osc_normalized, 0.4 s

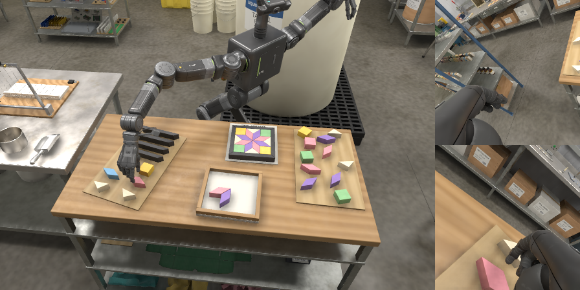R 157 -871 66, 0 0 -100, 64 -77 0, 28, tips 15 17 124, 15 77 125, 7 43 74, -10 40 66, -21 39 60. L 264 288 452, 0 0 -100, -100 0 0, 96, tips 15 12 123, 21 -106 124, 4 -106 125, -13 -107 122, -28 -104 102. Base. Camera 1071 -1228 1100, -54 48 -69, 67 74 -1

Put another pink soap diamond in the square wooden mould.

[0.004, -0.004, -0.070, 0.001, -0.001, 0.007, 0.41, 0.000, 0.000, 0.000, 0.000, 0.000, 0.000, 0.000, 0.000, 0.000, 0.000, 0.000, 0.000, 0.000, 0.000, 0.000, 0.000, 0.000, 0.000, 0.000, 0.000, 0.000, -1.00, 0.000, 0.000, 0.000, 0.000, 0.000, 0.000, 0.000, 0.000, 0.000, 0.000, 0.000, 0.000, 0.000, 0.000, 0.000, 0.000, 0.000, 0.000]
